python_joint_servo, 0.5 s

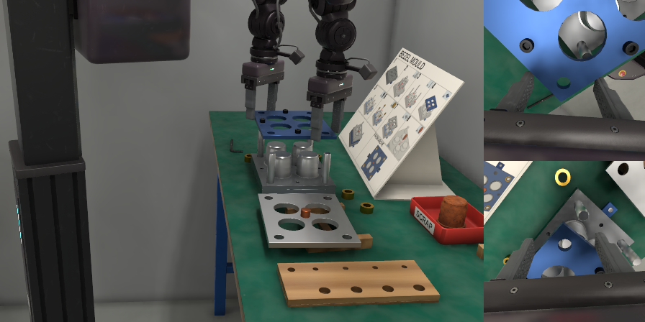R joints 104 16 -122 97 -62 10 54, 462 -61 135, 0 -1 -100, -91 -42 1, 75. L joints 97 36 -113 114 -71 -3 102, 403 132 133, -1 1 -100, -90 -44 0, 74. Torso joints 773. Base. Camera -204 -980 488, 42 83 -36, 90 -44 4
right.servo_j([1.810, 0.278, -2.124, 1.688, -1.075, 0.172, 0.950])
right.gripper.move(0.075)
left.servo_j([1.685, 0.636, -1.969, 1.983, -1.240, -0.045, 1.773])
left.gripper.move(0.074)
torso.move(0.773)
base.move(0.000, 0.000, 0.000)

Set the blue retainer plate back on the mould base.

right.servo_j([1.806, 0.277, -2.102, 1.686, -1.052, 0.194, 0.950])
right.gripper.move(0.069)
left.servo_j([1.687, 0.644, -1.954, 1.990, -1.207, -0.053, 1.768])
left.gripper.move(0.069)
base.move(-0.016, -0.032, -0.001)
